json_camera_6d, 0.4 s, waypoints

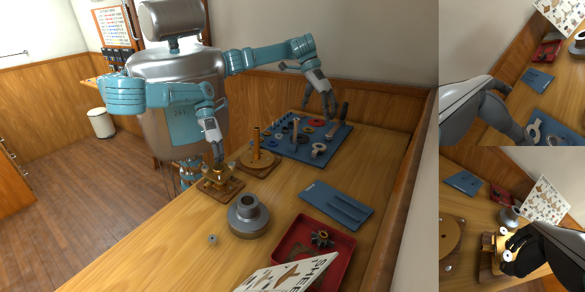R -8 35 788, 9 84 54, 20 51 -83, 31, tips 15 24 124, 24 69 125, 6 69 125. L 333 -122 777, 9 84 53, -43 -45 78, 96, tips 15 12 123, 24 -106 124, 6 -106 125. Base. Camera 1397, -9 -84 -54
{"right": {"position": [-0.008, 0.035, 0.788], "rotation": [0.975, -0.183, 0.124, 0.202, 0.512, -0.835], "gripper": 0.031, "thumb": [0.015, 0.024, 0.124], "index": [0.024, 0.069, 0.125], "middle": [0.006, 0.069, 0.125]}, "left": {"position": [0.333, -0.122, 0.777], "rotation": [-0.897, 0.301, -0.324, -0.433, -0.451, 0.780], "gripper": 0.096, "thumb": [0.015, 0.012, 0.123], "index": [0.024, -0.106, 0.124], "middle": [0.006, -0.106, 0.125]}, "base": [0.000, 0.000, 0.000]}

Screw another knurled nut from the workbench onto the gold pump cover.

{"right": {"position": [-0.009, 0.034, 0.788], "rotation": [0.449, -0.509, 0.734, 0.890, 0.180, -0.420], "gripper": 0.031, "thumb": [0.015, 0.023, 0.124], "index": [0.024, 0.068, 0.125], "middle": [0.006, 0.069, 0.125]}, "left": {"position": [0.332, -0.122, 0.776], "rotation": [-0.897, 0.302, -0.324, -0.434, -0.451, 0.780], "gripper": 0.096, "thumb": [0.015, 0.012, 0.123], "index": [0.024, -0.105, 0.124], "middle": [0.006, -0.106, 0.125]}, "base": [0.000, 0.000, 0.000]}
